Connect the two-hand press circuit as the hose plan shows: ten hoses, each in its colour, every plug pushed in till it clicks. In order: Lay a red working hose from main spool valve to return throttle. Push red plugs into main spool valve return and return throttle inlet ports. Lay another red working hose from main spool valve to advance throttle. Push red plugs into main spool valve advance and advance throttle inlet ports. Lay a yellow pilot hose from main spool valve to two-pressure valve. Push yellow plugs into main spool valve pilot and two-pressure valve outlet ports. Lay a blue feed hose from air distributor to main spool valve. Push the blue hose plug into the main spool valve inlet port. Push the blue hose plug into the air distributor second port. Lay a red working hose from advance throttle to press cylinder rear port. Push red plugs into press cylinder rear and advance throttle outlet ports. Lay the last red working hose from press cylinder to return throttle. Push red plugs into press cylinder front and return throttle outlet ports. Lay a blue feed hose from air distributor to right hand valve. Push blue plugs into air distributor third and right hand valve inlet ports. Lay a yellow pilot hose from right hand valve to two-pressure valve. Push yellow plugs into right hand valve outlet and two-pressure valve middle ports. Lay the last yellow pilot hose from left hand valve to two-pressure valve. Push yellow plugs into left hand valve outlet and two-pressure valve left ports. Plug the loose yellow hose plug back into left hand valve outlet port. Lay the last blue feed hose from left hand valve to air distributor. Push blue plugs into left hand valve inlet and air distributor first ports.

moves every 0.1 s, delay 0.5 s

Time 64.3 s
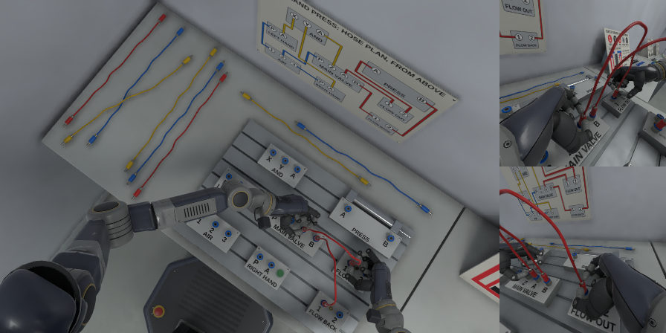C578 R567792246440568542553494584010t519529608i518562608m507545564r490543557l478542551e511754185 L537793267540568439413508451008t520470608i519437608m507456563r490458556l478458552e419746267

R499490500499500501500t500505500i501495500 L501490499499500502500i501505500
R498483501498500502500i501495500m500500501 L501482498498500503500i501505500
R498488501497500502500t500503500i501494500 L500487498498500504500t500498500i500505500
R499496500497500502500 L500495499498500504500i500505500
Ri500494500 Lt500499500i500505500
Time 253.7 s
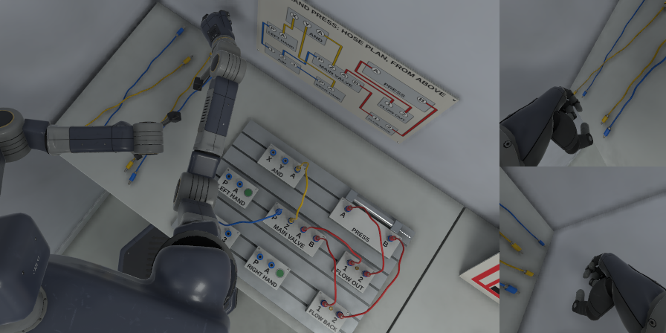C578 R482772400534581547435484574014t518527607i518567608m506543574r490541566l478539559e468743283 L417783319483593467575491435013t517473606i517433608m507456575r490460566l478461560e370720313

R499526493500500499500 L498514490494487507500e517504496
R499523493 L498513491495489506500e515503496
R499517494 L498512491497494504500e511501498
R499513496 L498511491499498501500e506499500
R499507497 L499506494e502498501
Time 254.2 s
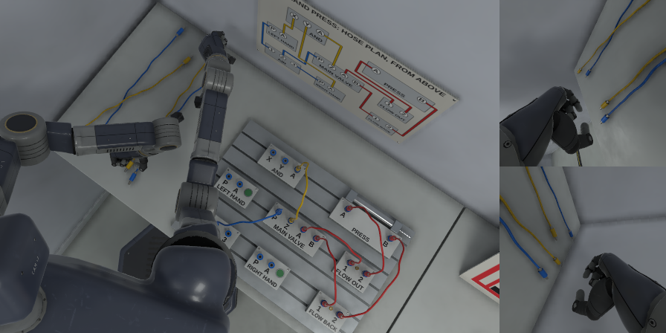C578 R481791396547575548429499570014t518527607i518567608m506543574r490541566l478539559e469745278 L416794311480584449591496459013t517473606i517433608m507456575r490460566l478461560e380723311

hold
hold
hold
R500499499
L499500499
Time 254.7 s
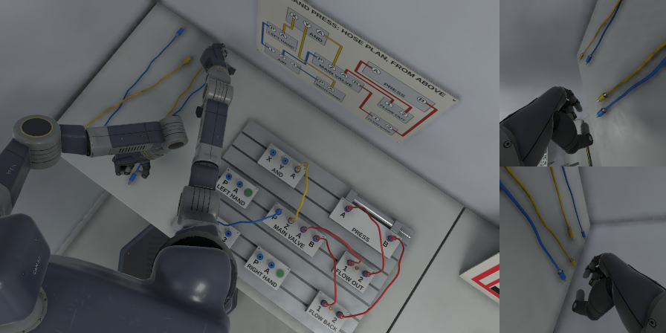C578 R481800393547574548429500570014t518527607i518567608m506543574r490541566l478539559e469746277 L415800307481580443595500469013t517473606i517433608m507456575r490460566l478461560e385723310

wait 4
R499498500 L499499499
R498498500
L499499499
L499499499
hold
hold
R496508499500501500500 L497509500500499500500
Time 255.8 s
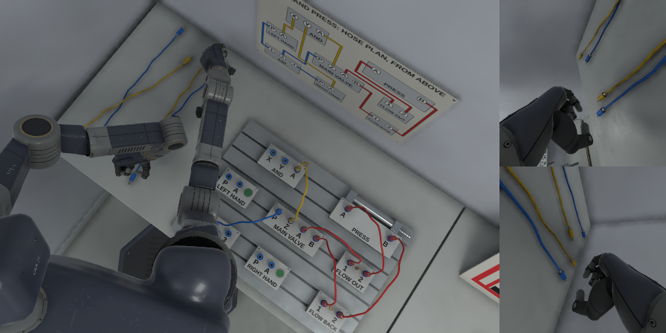C578 R481800394547574548429500570014t518527607i518567608m506543574r490541566l478539559e469746277 L415800307481580443595500469013t517473606i517433608m507456575r490460566l478461560e384723310

R492517500 L494519500500498500500
R491523500500501500500 L493524500500497500500
R493524500500502500500 L494525501500497500500
R495521499 L496521500
R498515499 L499516499
R499508498 L500508499
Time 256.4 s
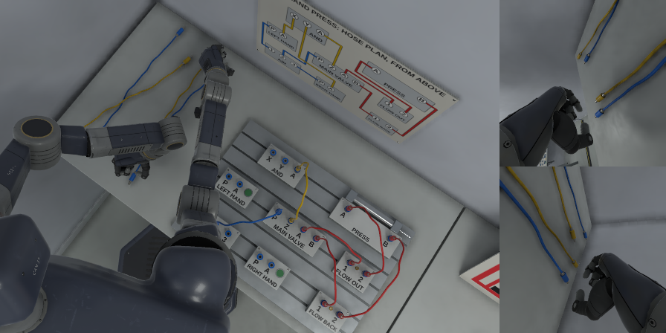C578 R479804394547575547430500571014t518527607i518567608m506543574r490541566l478539559e469745278 L414804307482580442596500471013t517473606i517433608m507456575r490460566l478461560e385725308

L500502499
Ri499500500
hold
Rt500504500i500496500 Lt500496500i500504501
Rt501505500i501495500 Lt500495500
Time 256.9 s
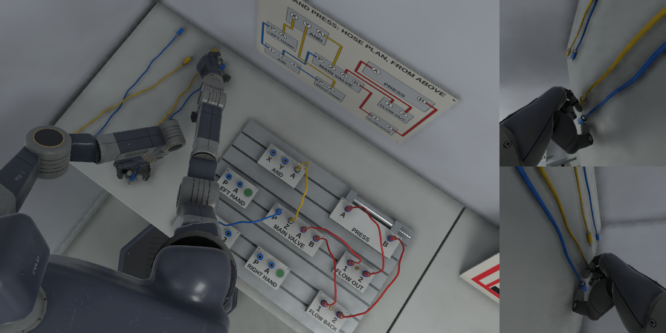C578 R477814394548575546431500572013t517527606i518567608m506543574r490541566l478539559e469743282 L412814307483579442596501473013t517473606i517433607m507456575r490460566l478461560e389728305

Li500504500
Ri501495500 Li501505500
Ri500495500 Li501505500
Rt500502500 Lt500499500
Rt500503500i500495500 Lt500498500i500505500
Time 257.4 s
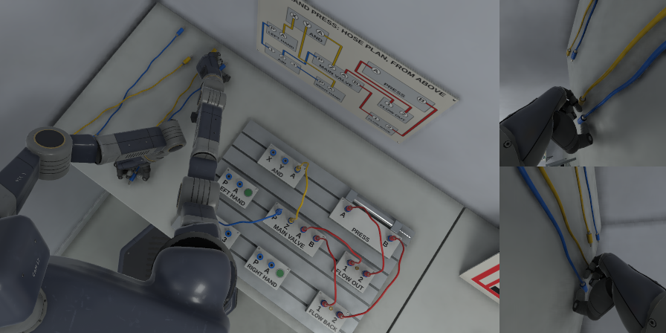C578 R477814394548575546431500572010t517529606i518564608m506543574r490541566l478539559e469743282 L412814307483580442596501473009t517470606i517435608m507456575r490460566l478461560e389728305

Rt500503500i500495500 Lt500497500i500505500
Rt500499500i500499500 Lt500497500
Rt501503498i501497498m500500499r500500499l500500499 Lt500500499i500502499
R501501499t501507496i501494496m500500497r500500497l501500497 Lt501497497i501505497m500500497r500499498l501500498
Rt501509496i501492496 Lt501493496i502508495r500500497
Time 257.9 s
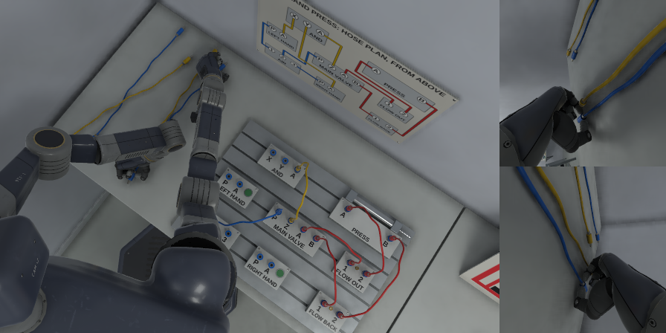C578 R476814394548575546431500572003t517533606i518558608m506543574r490541566l478539559e469743282 L412814307483580442596501474004t517467606i518439608m507456575r490460566l478461560e389728305

Rm500500497r500500497 Li502508495m500500497l501500497
Rt501509496i502491496m500500497r500500497l501500498 Lt501492497i502509496m500500497r500500497
Rm500500497l501500498 Lm500500497r500500497l501500497
Ri502491495m500500497r500500497l500500498 L501501500m500500497r500500497
R500501498m500500497l500500498 L501501501m500500497r500500497l500499498
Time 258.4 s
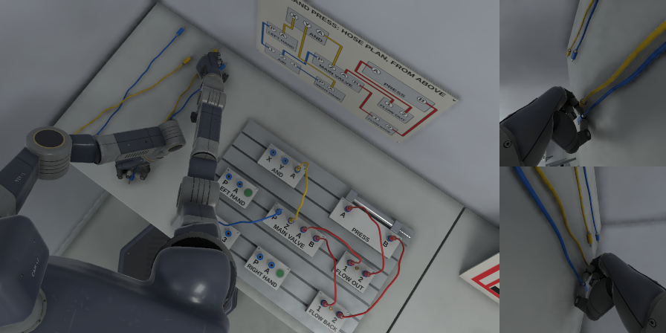C578 R476814394548575546431500572002t518534606i518558607m507543572r490541563l479539557e469743282 L412814307483580442596501474001t518465605i518441607m507456572r490460565l479461558e389728305

Rm500500497r500501497l500500498 Li501510495m500500497r500499497l500500498
hold
Rm500500497r500501498l500501498 Lm500500497r500499498l500499498
hold
hold
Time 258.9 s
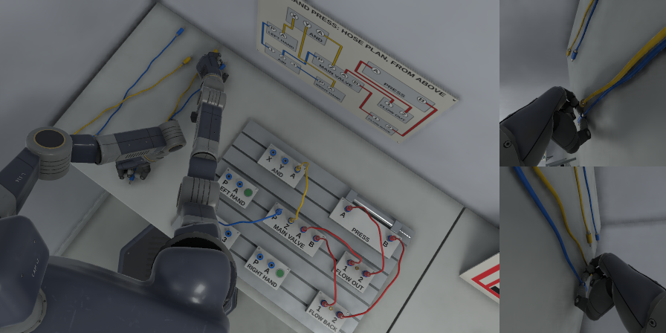C578 R477814394548575546431500572002t518534606i519557608m507543567r490540560l479539554e469743282 L412814307483580442596501474001t518465606i519441608m507456568r490460560l479461554e389728305

R498494497m500501499r499501499l500501499 L501492501m500499498r500499498l500499499
R497486496 L502483503500501499500
R497480498501502502500t501506497i501494497l500501499 L501477504501504495500t500493497i502508496r500499499l500499499e483489513
R499478497500504505500t500504498i500496498m500501500r500501499 L499476503502507491500t499496498i501505497r500498499
R500476499499505508500 L497474503502509489500
R500475501499507511500r500501500e492498502 L496472503503511488500t500496498i501506497
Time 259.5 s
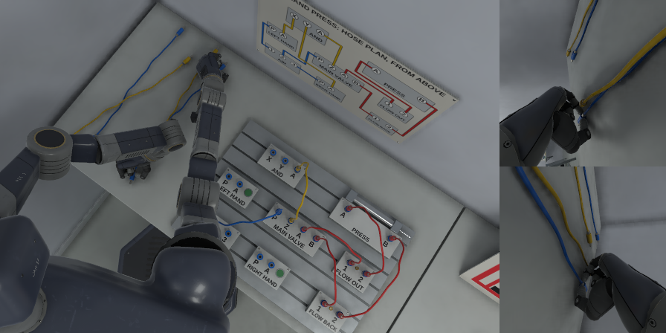C578 R476813393548575546431500572002t518534606i519557608m507544563r490542557l478540552e469744281 L413813308484580442596500473001t518465606i518442608m507456564r490459557l478459552e388728305

R501473503499508513500m500500501l500500501 L495470504503512487500t500495497i501507496e466477515
R501472504499508513500 L494470503503512487500t501494497i502508496e468472515
R503472505499508512500 L496469504503512487500t501493497i502508495e470477509
R503471505499508512500 L501469505503512487500t501491497i502509495e473482505
R504471504499508513500 L507471506503512487500e480483504
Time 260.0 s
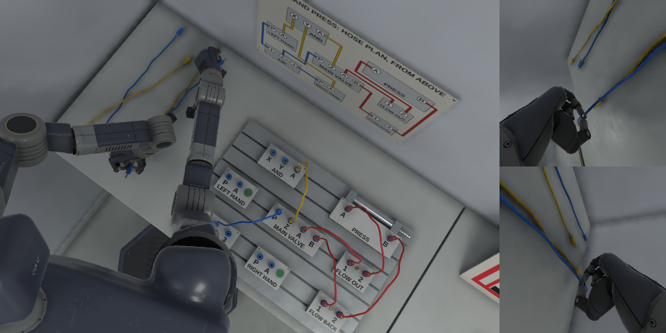C578 R476801393542580542437492578003t518534606i518558608m507545563r490543556l478541551e465745277 L412799311490584447590486460002t517465606i518442608m507455563r490457556l478458551e373722312

R505471502499508513500 L513474507502512487500t500491496i501510494
R507472499499508512500 L517476508503512487500t500493497i501509495
R509473496498508512500 L520478508503512487500t500496498i501506497
R510473493499508513500 L522481508503511486500i501505497
R511475490499508513500 L523483508503511486500m500500501r499500501
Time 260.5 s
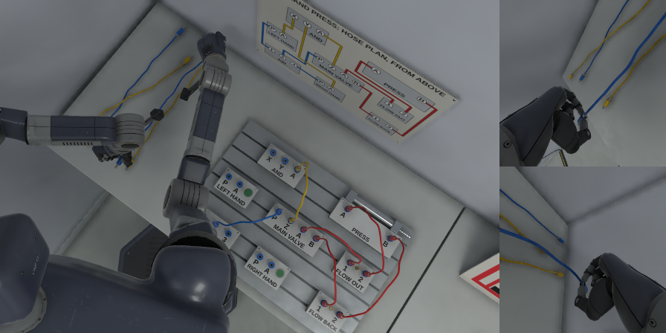C578 R476786396527590535453481586003t517534606i518558608m507545564r490543556l478541551e462743281 L412782314500589454572468439001t518465606i519442608m507455563r490457556l478458551e357709317

R512477487499507512500 L524484508503512486500
R513478486499507512500 L525484508504512487500t500496499
R514480484498508513500 L525485508504511487500
R514481482498508513500t501503499l501500500e497498501 L526486508503512486500
R514482481499508512500 L525486508503512486500t500496498i501506497
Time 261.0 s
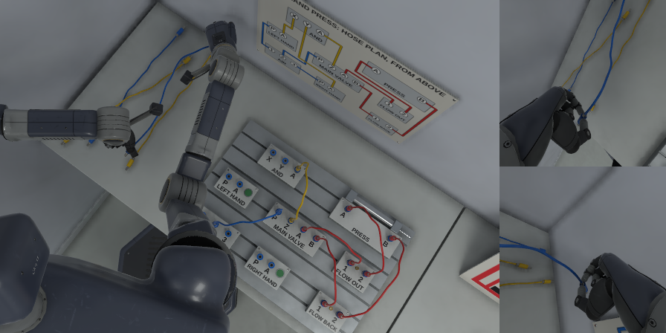C578 R481772393509595530473473593003t517534606i518558608m507545564r490543556l478541551e461741282 L424771319513590458547457423002t518465606i518442608m507455563r490457556l478458551e352705317

R514483481499508512500t501504498i501495497 L524485509503511486500
R514484481499508513500 L525485509503511486500t500495497
R514484480498507513500 L525486508504512486500t500496498i501505497
R514484480498507512500 L525486508504512486500t500495498i501506497
R515484480499508512500t500504498 L525486508503511487500t500494498i501507496m500500499r500500499
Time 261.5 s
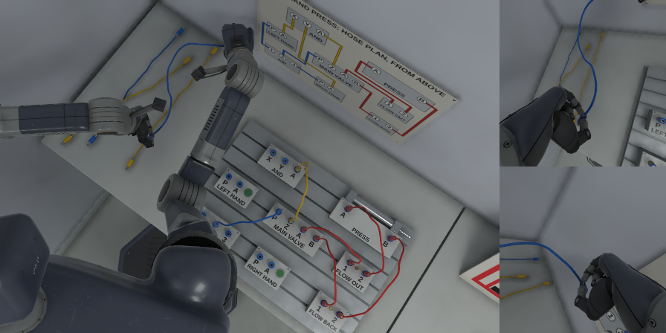C578 R488761384490595528494471596003t518534606i518558608m507545564r490543556l478541551e460742281 L439763325526587459515454413002t518465606i518442608m507455563r489457556l478458551e351705317

R515484480499508513500 L525486508503511487500t500495498i501506496e504504500
R514484480499508513500 L525485509503512486500t500496499i501505497e504504500
R514484480498508512500 L525485509504512486500t500495498i501506497e506506499
R514485481498507512500 L525486508504511486500t500494497i501507496e508507499
R513485481499507513500 L524487508503511486500t500493497
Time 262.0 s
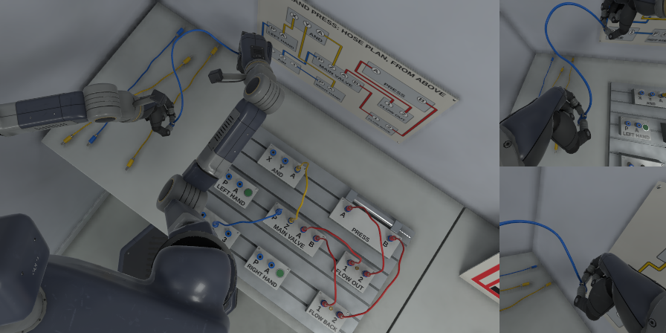C578 R495752374472591529515474595003t518534606i518557608m507545564r490543556l478541551e461742281 L454755330538581456484459410002t518466606i518442608m507455563r489457556l478458551e351708316

R512486482499508513500 L523487508503512486500i502509495
R511487483499508512500 L521487508503512486500t501491496i502509494
R511488484499507512500e501493510 L520489507503511486500i502510494
R510490486499507513500 L518490506504511486500t501492497i502509495
R508491487498507512500 L516491505504511487500t500493497i501508495
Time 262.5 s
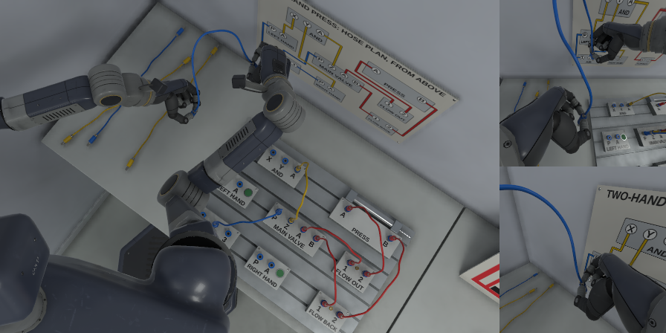C578 R502743364455583533535483592003t518534606i518557608m507545564r490543556l478541551e462741283 L468747335548573451455473415002t518466606i518442608m507455563r490457556l478458551e356711316

R507492488498506510500 L513492504503510489500t500494497i501507496
R506492490499505508500 L511494503502508491500t500496498i501505497
R503495494500503504500 L506496501502504495500
L501498499501501498500m500500501
hold
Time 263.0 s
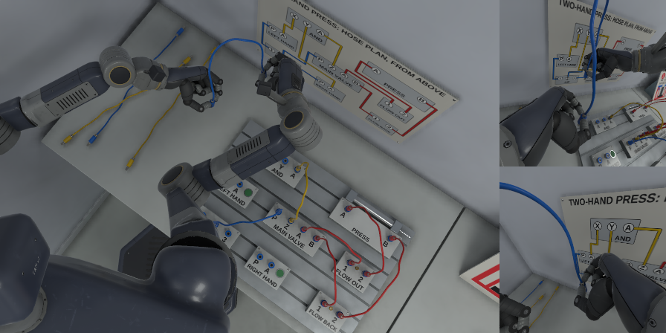C578 R507737356441571539551495586003t518534606i518557608m507545564r490543556l478541551e462738287 L479740339554563444432493427002t518465606i519442608m507455563r490457556l478458551e364717314

hold
hold
hold
B498501496
B490506482
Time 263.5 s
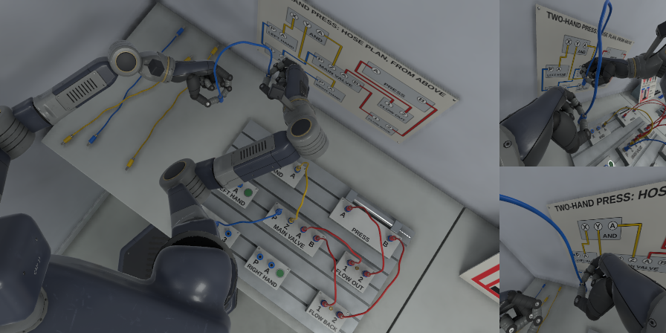C578 R509735354438567541555500583003t518534606i518557608m507545564r490543556l478541551e463737289 L483739340555559441426500432002t518466606i519442608m507455563r490457556l478458551e368719313

B481512465
Rt499503499 B473517451
B468520442
B467522439
B470520444
B475516454
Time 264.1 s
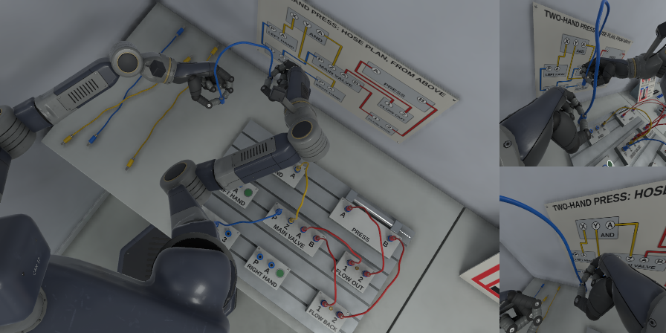C578 R512736349440567543558500581003t518534606i518557608m507545564r490543556l478541551e463737282 L485739337552559439424500435002t518466606i519442608m507455563r490457556l478458551e370719312

B484510469
R501501502 B494504487
hold
hold
hold
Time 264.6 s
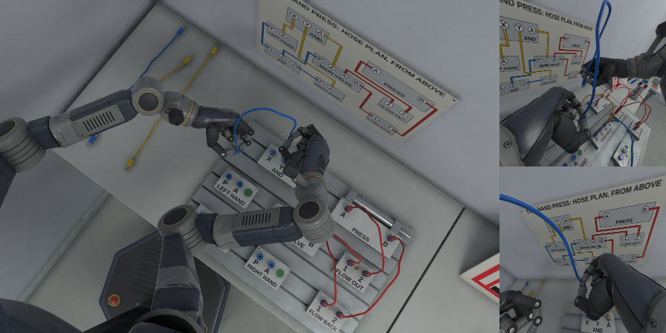C578 R523734310451567555574499567003t517534606i518557608m507545564r490543556l478541551e462737258 L494738303538560429412501453002t518466606i519442608m507455563r490457556l478458551e377719306

L498498496
hold
hold
hold
hold
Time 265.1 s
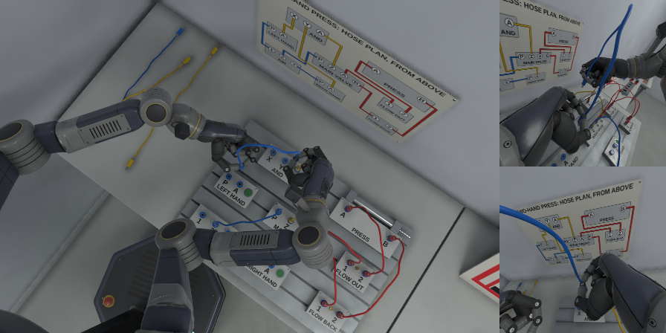C578 R525735305453567557577500564003t517534606i518557608m507545564r490543556l478541551e461737256 L496739300535559428410500456002t518466606i519442608m507455563r490457556l478458551e378719306

hold
hold
hold
hold
hold
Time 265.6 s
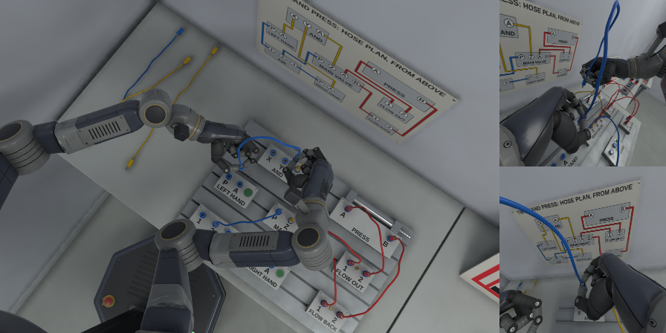C578 R524735304453567557577500564003t517534606i518557608m507545564r490543556l478541551e461737255 L495739299536559428410500456002t518466606i519442608m507455563r490457556l478458551e378719306

R497494487 L492492503
R495489474 L485483507
R493485465 L478476510
R491482459t500505498i501495497 L474475509
R492483459500500501500i501494496m500500499 L475485502499500499500r500500501
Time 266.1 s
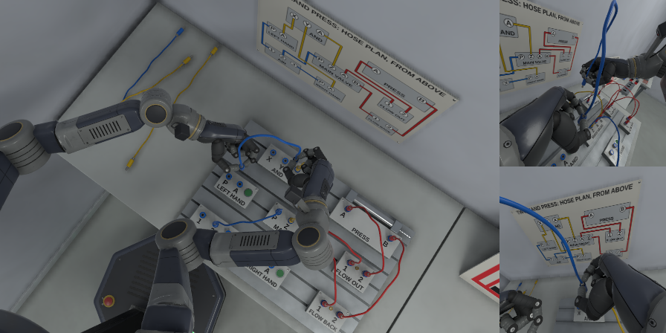C578 R524735304453567557577500564003t517534606i518557608m507545564r490543556l478541551e461737255 L495739299536559428410500456002t518466606i519442608m507455563r490457556l478458551e378719306

R495484463t501507497i502493496e524516475 L478498493t500497499e480505498
R494487464t501508496i502492495e529532444 L482508488t500496499
R491496460t501509496i502491495e520532434 L491519482
R489503458501499501500e508524439 L499528476
R487516461t501509496i501490495e487519444 L502534474l501500501
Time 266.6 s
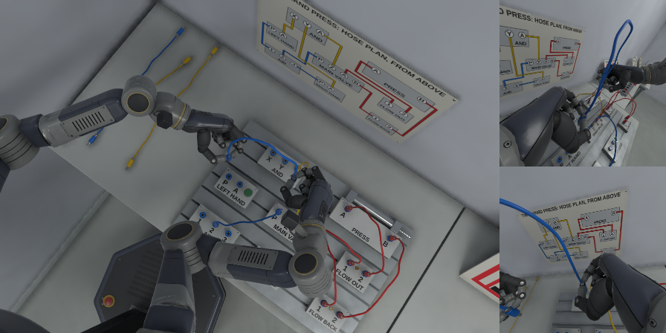C578 R521728288453567557577499564003t517534606i518557608m507545564r490543556l478541551e466738254 L485729303536559428410501456002t518466606i519442608m507455563r490457556l478458551e369718308

R486531467501499502500r500500499e466514449 L503538474499500500500
R487542477i501491495l500500499 L503539473
R489548484t501506497i501494496 L503538473
R489550488 L504538473
R490551489t501507497i501492496 L504539472500500500500
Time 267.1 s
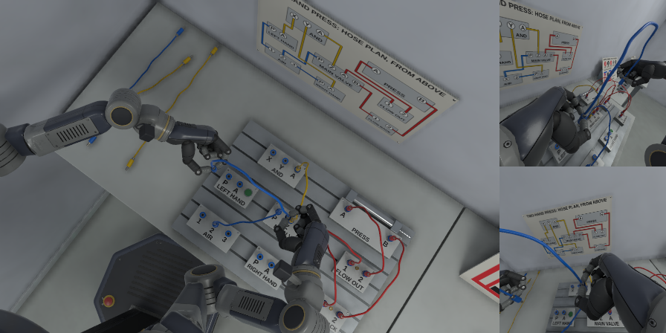C578 R517725267453567557577500563002t517534606i520557608m507545563r490543556l478541551e472752223 L480739294536559427410501456002t518466607i519442608m507455563r490457557l478458551e363726303

R491551489501501501500t501508496i501492495 L504539473e503516481
R491550490t502509496i502491495 L504538474500500499500e503514482
R492548491t502510495i502490494 L503535477e504513482
R492544492 L502533480499500500500e505511483
R493538493 L502529484e505509486
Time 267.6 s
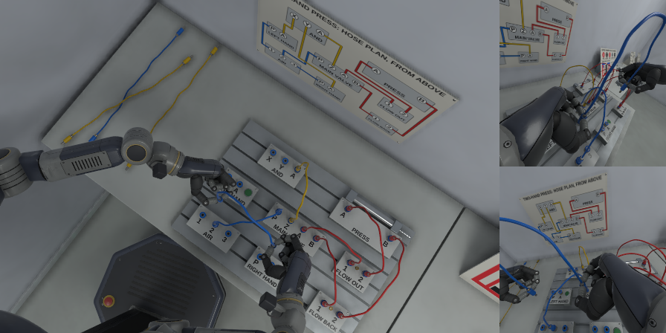C578 R511750256451566557576501564002t517534607i519557608m507545563r490543556l478541550e447752196 L483760280536558427410500456002t518466607i519442608m507455563r490457557l478458552e364737292

R495532495500500500500 L502525487e505507488
R497526497 L501521493e504505490
R499519498 L500517497e504504492
R499511499t500508496i501493495 L500509499500499499500e502502496
Rt500504498i501495497 L499503499e500501498
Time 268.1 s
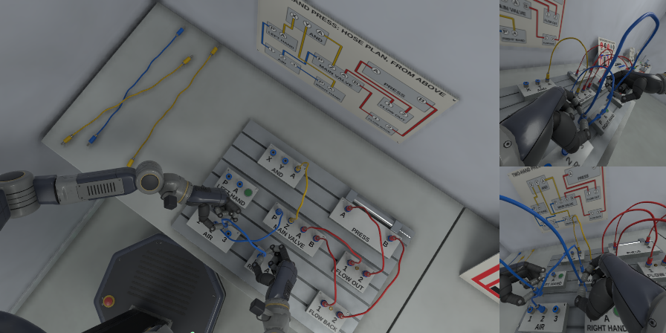C578 R507777251451565558577501564002t518534607i519557608m507545563r490543556l478541550e437747187 L485781267536556426410500456002t518466607i519442608m507455563r490457557l478458552e366744282

Rl500500501 L499501499500500500500
Rr500500501 L499500499
Rm500500501
hold
L499499499
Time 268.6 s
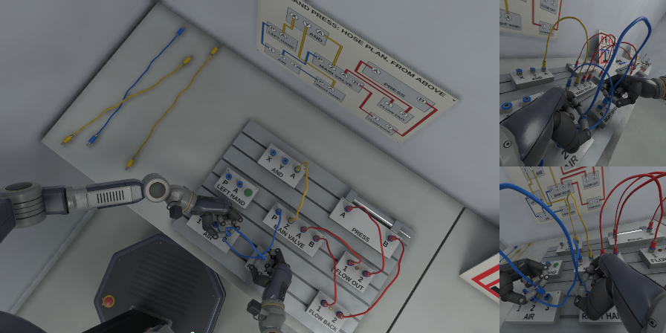C578 R506788250451565558577501564003t518534607i518557608m507545563r490543556l478541550e437747187 L486789264537556426410501456002t518466607i519442608m507455563r490457557l478458552e368746279

hold
hold
R501502500 L498501499
R502506500 L497503499
R501507500 L498505500
R499507499 L499506500501500500500
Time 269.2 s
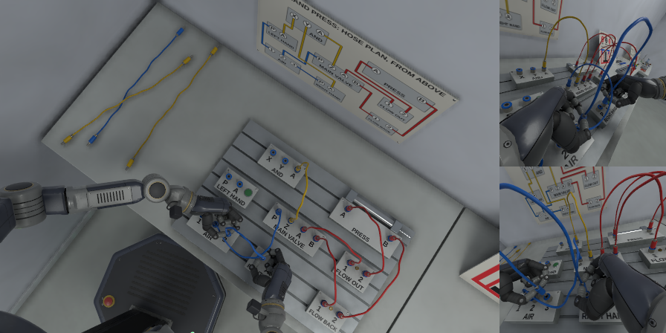C578 R506788250451565558577501564003t518533607i519557608m507545564r490543557l478542551e437747187 L486790264537556426410500456002t518466607i519442608m507455563r490457557l478458552e368745279

R498504499499500499500 L500504499504500502500
R498501499498500499500 L500501500507500503500
R498501499498500498500 L499500500509500504500
R499501500498500498500 L499500499509500504500
R499500500t500506497l501500500 Lt500495497
Ri501494497m500500499 L499500500502500501500r500500499
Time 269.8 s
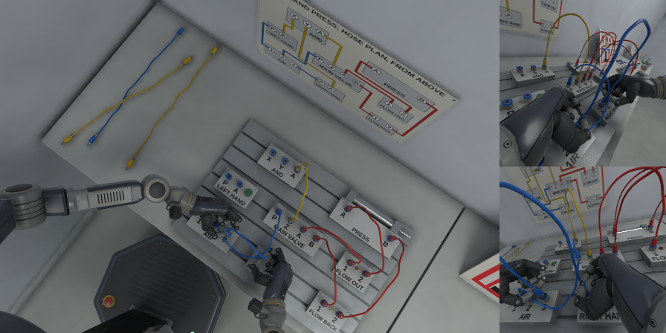C578 R506791251451565558577501564003t518533607i519557608m507545564r490543557l478542551e438747187 L485792264536557427410500456002t518466607i519442608m507455563r490457557l478458552e368746279

Rt499508497i501493496r500500499 Lt500494497i501506497l500500499
R499500499t499507497 Lt500493497i501507497m500500499
Lt500494497i501506497
Rt500509496i502492495 Lt500493497i501507496
Ri502491495 Lt500492497i501508496
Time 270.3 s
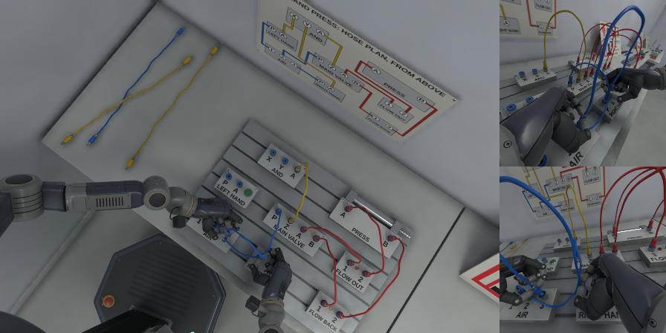C578 R506791251452568556577501564003t518534607i519557608m507545564r490543557l478542551e438747186 L485792265533568434410501456002t518466606i519442608m507455563r490457557l478458552e368743283

Rt500510495 Lt500493497i501507496
Rt501512494i502489493 Lt500490495i501510494m500500501
R499502499t501519489i503483488m500500501r500500501 L499502499t501483490i503516490r500500501l501501501
R499503499t503524484i504478483 L499505499t503476484i506523484
R499504500r499500500 L499506499i506523483r500501500
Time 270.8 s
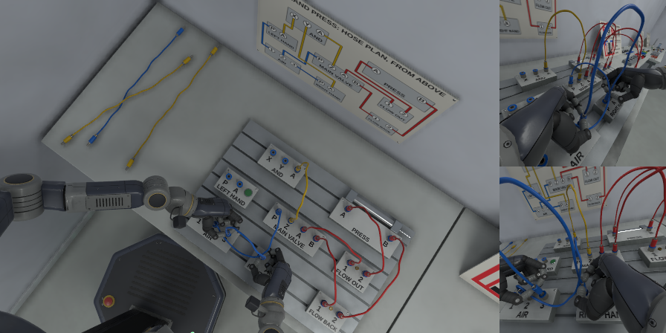C578 R506791250452568556577501564003t518534607i519557608m507545563r490543556l478542551e438747186 L485793265532568435410500456002t518466606i519442608m507455563r490457556l478458551e368743283

R499505500t503525484i504477483r500500499 L499506499r500500499l500499500
R499505499m500500499 L499505498t502475483m500500499
R499504499t502526482
hold
L499504498
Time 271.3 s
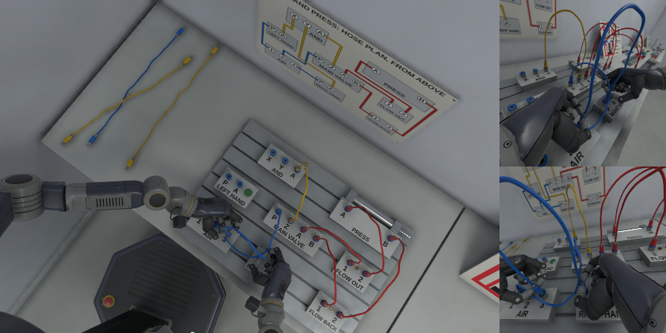C578 R506792250453568556577501564002t518534606i519557608m507545563r490543557l478542551e438747187 L485793265533568435410501456002t519465606i518442608m507455563r490457557l479459552e369743283

hold
hold
hold
R498501499t501524485i504480486m500500501 L499502498t501477485i505521485m500500501
R498500499t500514492i502490493m500499505r500499502l500500502 L499500498t500488494i503511493m500501505r500501502l500501501
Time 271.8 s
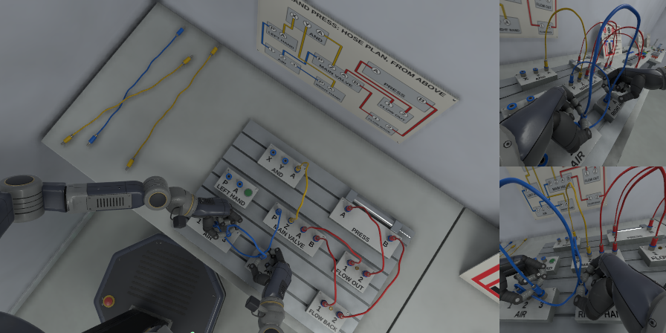C578 R506793250453568556577501564002t519534607i519557608m507545563r490543556l478541551e438747187 L485794265533568435410501456001t519465607i518442608m507455563r490457556l478458551e369743282

Rt499500498i500503499m500499509r500498507l500499503 Lt499500499i500498498m500502508r500502507l501501504
Rt498495500i498508500m500501508r500498509l501498507 Lt498506501i499493499m500500506r500502509l501502505
R499499500t498493501i498509500m500500506 Lt497508502i496492500m499500506l500501504
Rt498493502i498508501m500499504r500500504 Lt498508502i497494500m499500505r500501503
R499502499t500498499i500502500l500500502 L500498498t499505499i499498500r500500501l500500502
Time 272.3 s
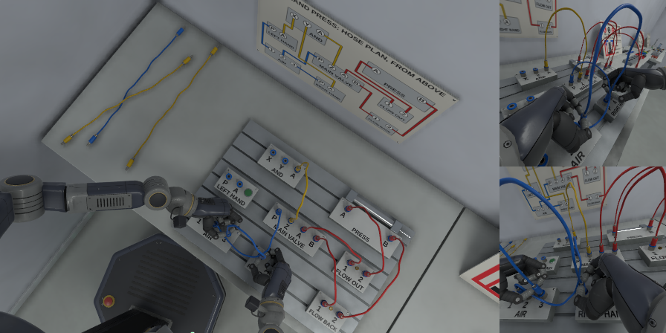C578 R506792250453568556577501564002t519534607i519557608m507545564r490542557l478541552e438747187 L485794265532568435410500456001t520465607i519442608m507456564r490457557l478458551e369743283

R499505499 L500496498t499502498
R498506500 L500496498
R498505500t500501500i500499500 L500496498l500500501
Lt500499500
R499501500
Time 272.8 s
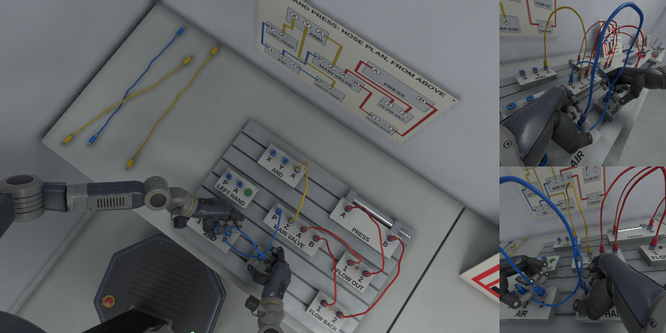C578 R506793250452568556577501564013t517527607i517567608m507543574r490540566l479539559e438747186 L485794265532568435410500456012t517473608i517434607m506457574r490460566l478460557e369743283

Lt500499500
Lt500499500l501501501
R499499499 Lt500499500
Lt500499500
Lt500499500
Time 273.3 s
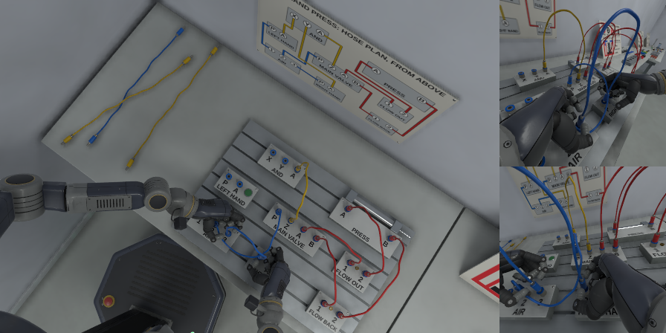C578 R506795251452568556577501564010t518529606i518565608m507543574r490541566l479539559e438747187 L485793264532568435410500456012t517473606i518434607m506457574r490460566l478460559e369743283

hold
R499497499t500503500i500496500 L499498500t500496500i500504500e500498504
R500483500t500504500i500495500 L499489500t500496500e498496507
R501471500500500499500t500504500 L499482501t500496500i500504500e497495508
R500479499t500503500i501495500 L499486500i500505500
R499493499i501495500 L499495499499500500500
R500499499501500500500t500502500i501495500 Lt500498500i500505500
Rt500502500i500495500 Lt500498500i500505500
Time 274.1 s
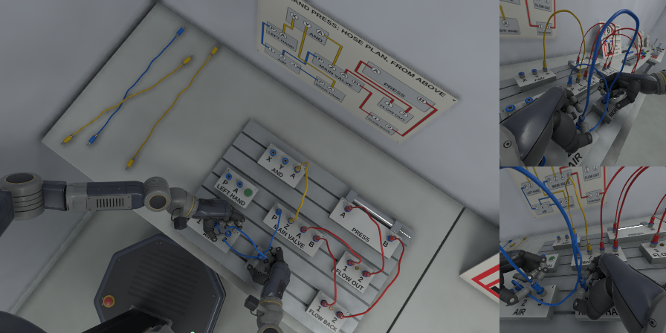C578 R506792251452568556577501564007t517531607i518562608m507543574r490541566l479539559e437747186 L485791264532568435410500456007t517469606i518437608m506457574r490460566l479461559e368742284

R499502499t500503500i500495500 L499502499t500498500i500505500
R499504500t500503500i500495500 L499504499t500497500i500505500
R498506500t500503500i501495499 L499505499i501505500
R498507500t500504500i501495499 L500506499t500497500i501505499
R498510500t500500499i500499499 L500508499t500502500i501505499
